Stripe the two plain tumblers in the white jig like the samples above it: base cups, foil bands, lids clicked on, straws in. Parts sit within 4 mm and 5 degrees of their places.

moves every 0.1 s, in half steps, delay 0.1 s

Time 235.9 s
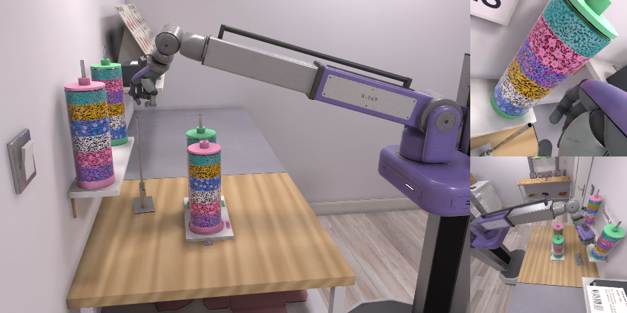C520 R431575562500600500423501564009t518528604i518567605m507536587r492531578l482532570e481531547

hold
hold
hold
hold
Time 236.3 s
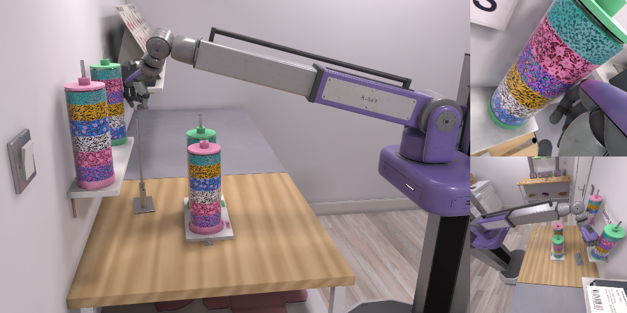C520 R427577562499600500426500567009t518528604i518567605m507536587r492531578l482532570e475533546

R502510501
R502526501t500502500i500498500
R503540499t500501500i500499500
R504546499501498498500t500504499i501496499m500500498r500499498l501500499
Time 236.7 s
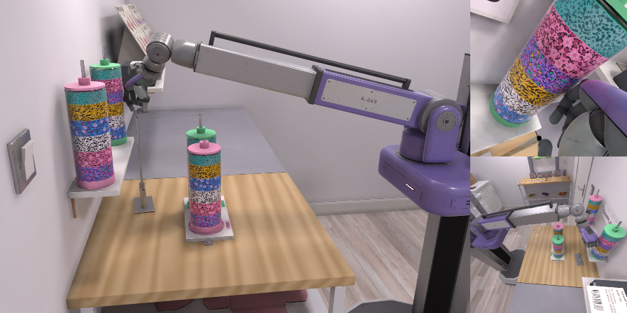C520 R427581562499600500426499567008t518529604i518567605m507536587r492531578l482532570e475535546

R504542499t500506498i501494497m500498496r500499496l502499496
R502532501t500506498i501494497m500498496
R502516501t500505499i500495498m500498496r500499496l502499496
Rt499497502i499503502m500501503r500501502l500501502
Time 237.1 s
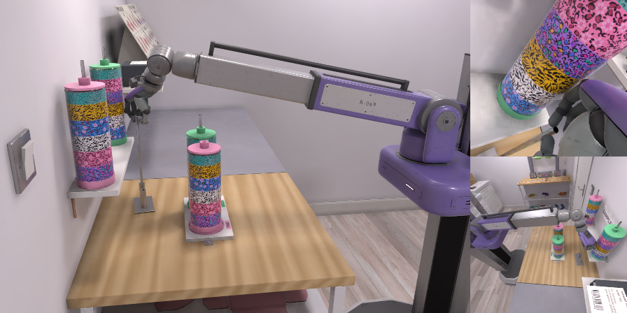C520 R427589561500600500425500566000t518535602i519561602m507534583r492530575l483531567e476542546

Rt500496502m500501503l500500502
Rl499501505
Rm499501502l499501502
Rm499501502l500501502
R503498503
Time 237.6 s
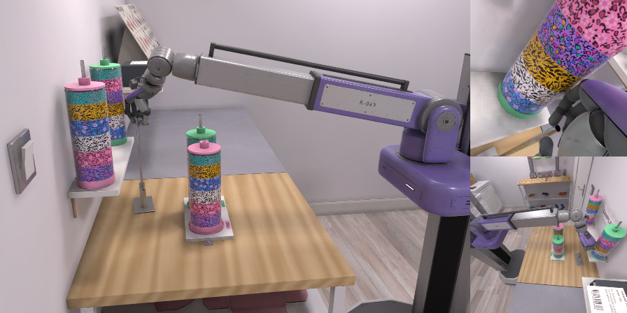C520 R428589561500600500425500566003t518531604i518564605m506535586r492532578l482532570e476543546

Rt500503500i501497499
R503498503t500505500i501495499l500500501
hold
Ri500496499
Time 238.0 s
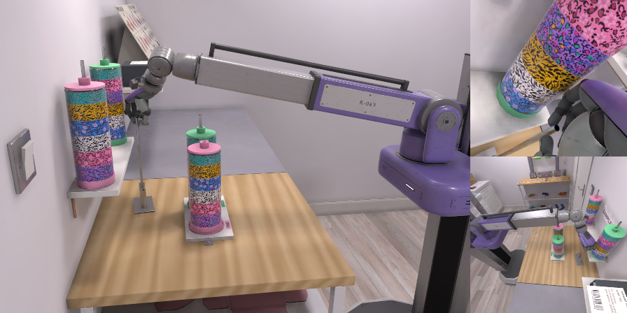C520 R428589562500600500425500566000t518534604i519562604m506536587r492532578l482532570e476543546

Ri500496499
Rt499501500i500496499
Rt500502500i501496499
Rt500500499i500499500
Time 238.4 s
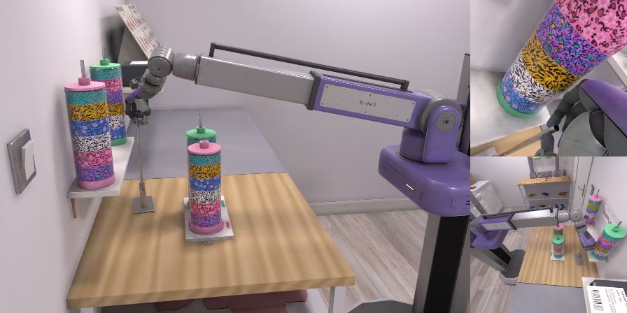C520 R428589562500600500425500566000t518536604i519558603m506536587r492532578l482532570e476543546

Rt501502498i501498499m500500498r500499498l501500498
Rt501505496i501496497m501498496r500499496l501499496
Ri501495497m501498496l502499496
Rt500506498i501494497m500498496r500499496l502499496
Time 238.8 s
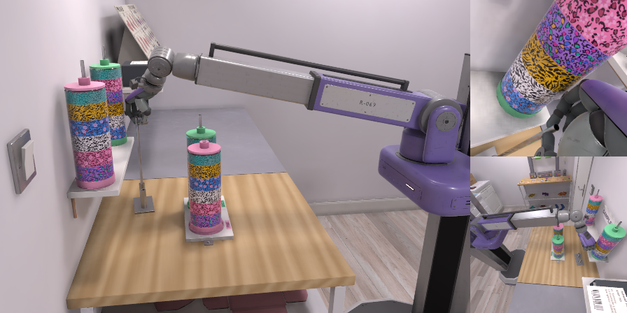C520 R428589562500600500425500566000t518538603i520556603m506535584r492531576l482532568e476543546

Rm500498496r500499496l502500496
Rm500498496r500499496l501499496
Rt501506497m500499496r500499496l501499496
R502494501m500499496r500499496l500499496
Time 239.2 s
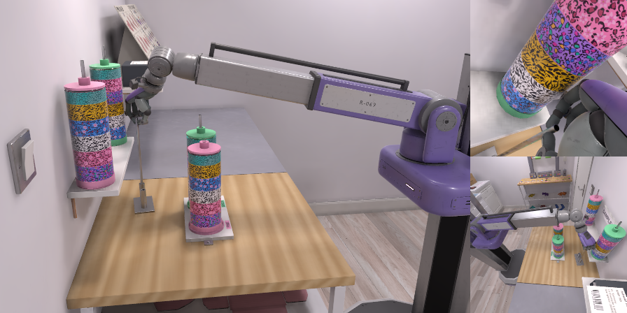C520 R428589562500600500425500566000t517538604i520556603m507533580r492530572l484531563e476543546

R502478501m500499496r500499496
R502456501m500499496r500499496l500500498
R504432501m500500496r500499496l501501498
R504414499
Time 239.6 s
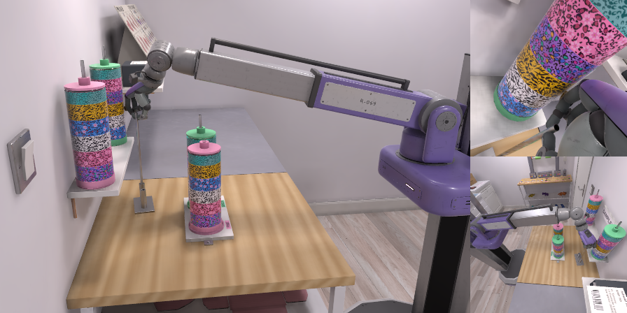C520 R428584562500600500425500566000t517538603i520556603m507531575r492529567l483530559e476540546

R511408493500498500500m500500497r500500497l500501499
R521408484499494502500
R541416468499488502500t502506497m500501498r499500497
R561424454500482500500
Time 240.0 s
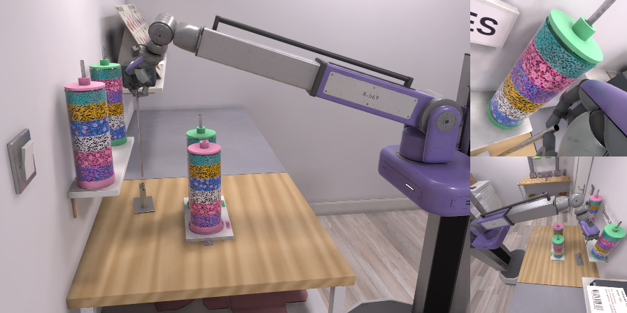C520 R430566559499600500423499564000t517538603i520556603m507531572r492528565l483531557e478525545

R570430442500478500500
R570430442500478500500
R569430444498478499500
R571428443498478499500
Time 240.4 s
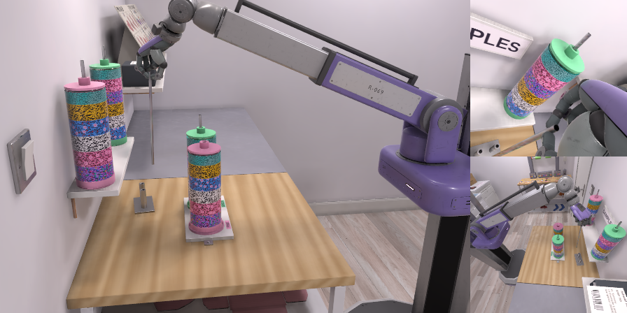C520 R444551548499600500415499552000t518538604i520556603m507533571r492528564l483531557e492513539

R571428445500478500500
R569428444500478500500
R569428444501478498500
R569428444499480497500
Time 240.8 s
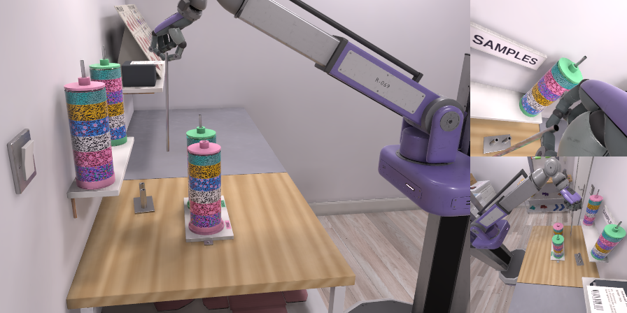C520 R458537536499600501408499538000t518538604i520556603m507533571r492528564l483531557e506501532

R569428444498480499500
R568432446498480499500
R562448450500482500500
R553466458500488500500
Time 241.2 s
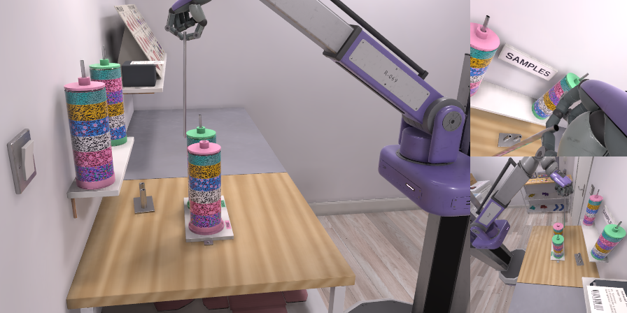C520 R472523524499600500403499525000t518538604i520556603m507533571r492528564l483531557e519489526

R541486468498494499500
R528498480
R514502490
hold
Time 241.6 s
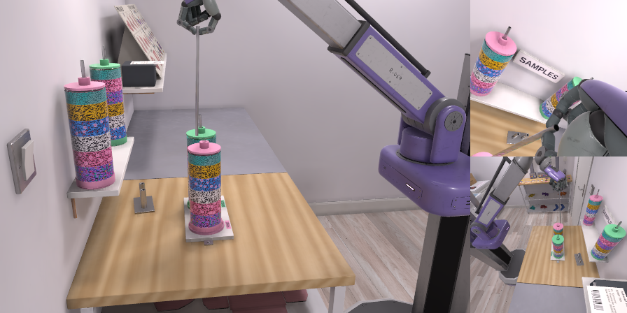C520 R479521518499600500402499521000t518538604i520556603m507533571r492528564l483531557e527486521

hold
hold
hold
hold
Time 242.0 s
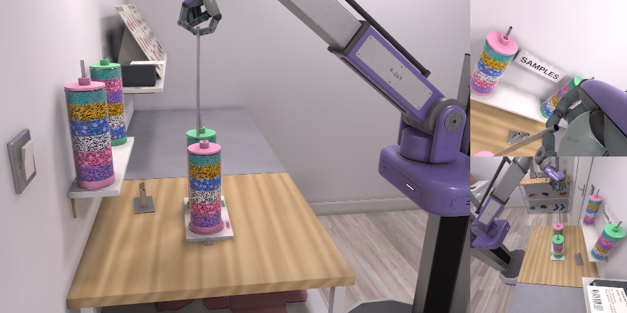C520 R479521518499600500402499521000t518538604i520556603m507533571r492528564l483531557e527486521

R501498504
hold
Rt502506497m500500499r500501498
hold
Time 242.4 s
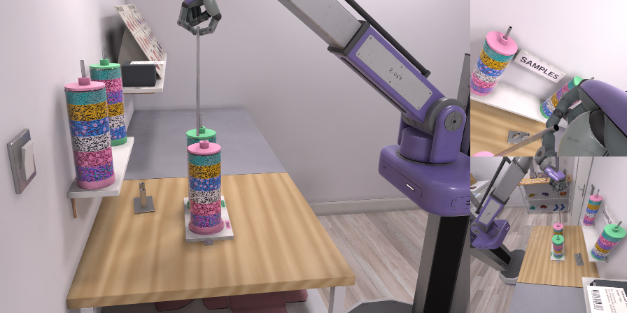C520 R479521518499600500402499521000t518538604i520556603m507533571r492528564l483531557e527486521

hold
R509502503
R518504504
R522504504
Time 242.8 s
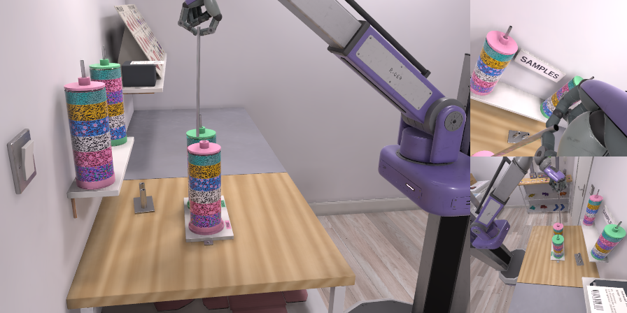C520 R480521518499600500402499521000t518538604i520556603m507533570r492529564l483531557e528486521

R520506503
R514510503
R508512503
R503512503
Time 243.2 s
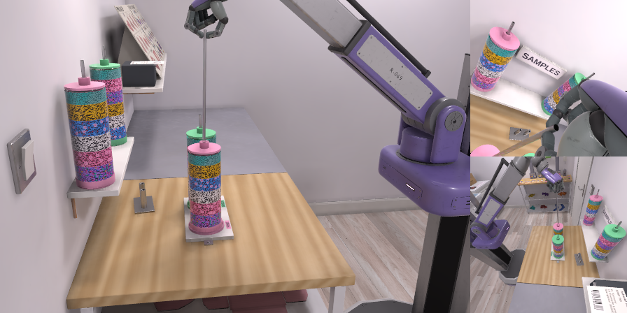C520 R483523518499600500402499521000t518538604i520556603m507533570r492529564l483531557e531488521

R501512503
R501514503
R502512501
R502508501
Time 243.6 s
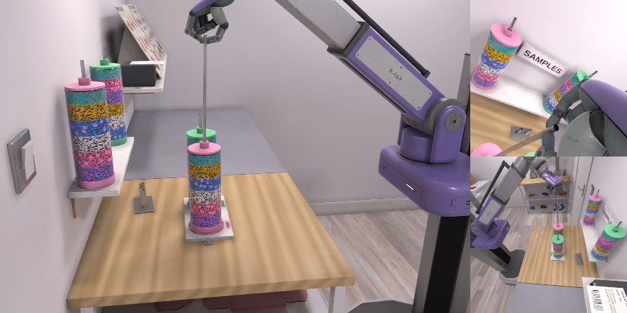C520 R483526518499600500402499521000t518538604i520556603m507533570r492529564l483531557e531491522

R501502503
hold
hold
hold
R497518501501500498500
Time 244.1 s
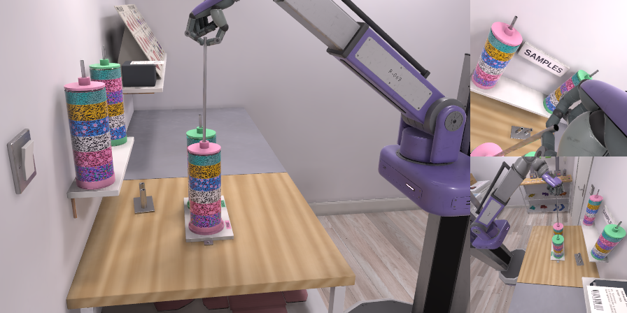C520 R483527518499600500402499521000t518538604i520556603m507533570r492529564l483531557e531492522

R494538500501500496500
R492558499501500496500
R492570499499500496500
R495584502
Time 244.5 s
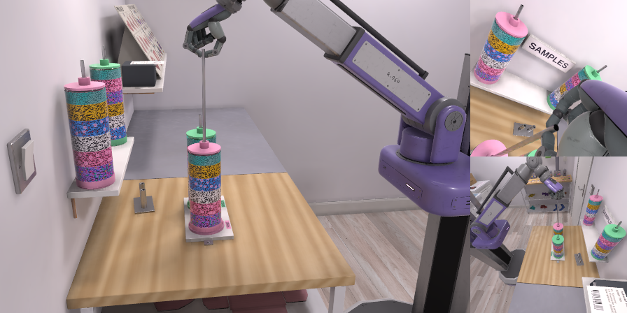C520 R482536518501600501402501521000t518538604i520556603m507533570r492529564l483531557e530497521

R497596503
R501600503
R502602501
R501604503
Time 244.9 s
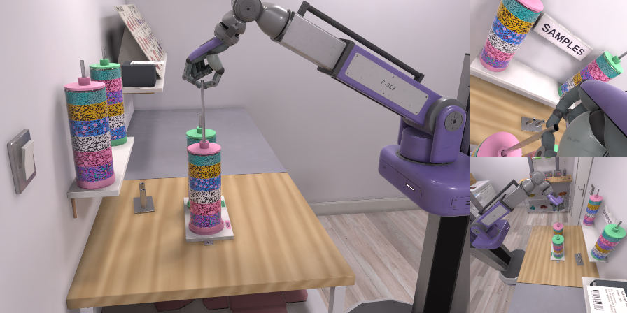C520 R481556518503600500402503521000t518538604i520556603m507533570r492529564l483531557e529514521

R501604503
R501592503
R501582503
R501562503
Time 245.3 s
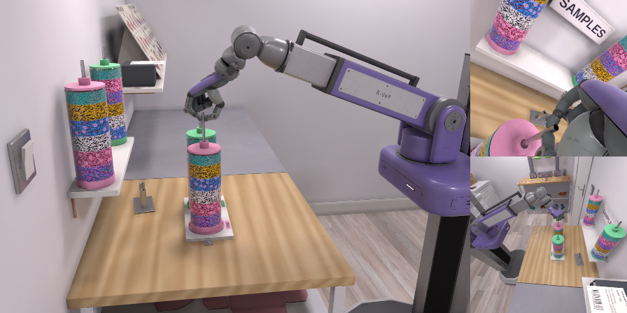C520 R481576518503600500402503521000t518538604i520556603m507533570r492529564l483531557e531532522

R501540503t502504498i500496497r500500499
R502518501t501501499i500499499l501500500
Rt500499500i500501500r499500500l499500500
Rr499500500l499500500
